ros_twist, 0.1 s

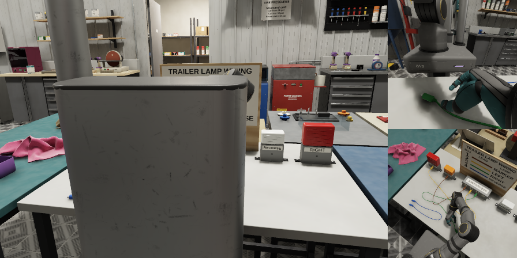R 318 59 50, -30 -57 -76, -89 46 0, 16, tips 12 19 104, 13 59 105, 6 37 62. Base. Camera -454 -106 463, 94 19 -29, 19 -98 -3

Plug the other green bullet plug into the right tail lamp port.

twist: {linear: {x: -0.039, y: -0.082, z: -0.056}, angular: {x: 0.00, y: 0.00, z: 0.00}}
gripper: {position: 0.017}
thumb: {thumb_x: 0.000, thumb_y: 0.000, thumb_z: 0.000}
index: {index_x: 0.000, index_y: 0.000, index_z: 0.000}
middle: {middle_x: 0.000, middle_y: 0.000, middle_z: 0.000}
cmd_vel: {linear: {x: 0.000, y: 0.000}, angular: {z: 0.00}}
